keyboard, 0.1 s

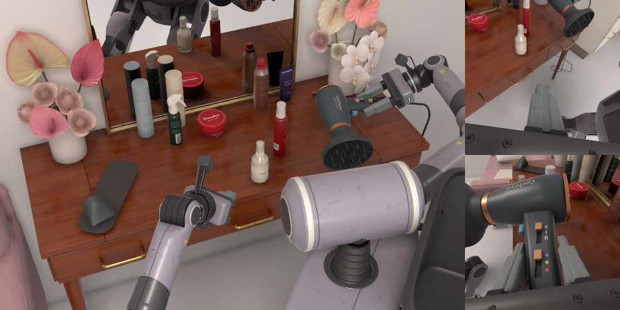R 346 1086 1385, -89 43 -16, -25 -17 95, 42. L -23 990 944, 42 57 71, 86 0 -51, 0. Camera 1242, -1 68 74, 100 1 0

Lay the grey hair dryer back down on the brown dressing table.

R> d3 f9 w11 k3 e4 x9
